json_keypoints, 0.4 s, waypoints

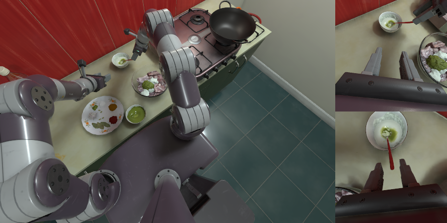R 627 -274 101, 36 33 -87, 68 -73 1, 38. L 535 -43 181, 54 -54 -65, -71 -70 0, 41. Camera -12 -36 795, 28 -22 -93, -62 -79 0
{"right": {"points": [584.2, -313.6, 205.4, 607.3, -252.8, 100.5, 647.1, -295.2, 100.8]}, "left": {"points": [471.0, 21.6, 258.4, 513.7, -65.0, 180.9, 557.1, -21.9, 180.8]}}

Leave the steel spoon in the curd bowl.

{"right": {"points": [549.7, -346.6, 259.7, 572.2, -285.5, 154.8, 612.1, -327.9, 154.8]}, "left": {"points": [471.1, 21.4, 258.3, 513.9, -65.1, 180.8, 557.3, -22.1, 180.8]}}
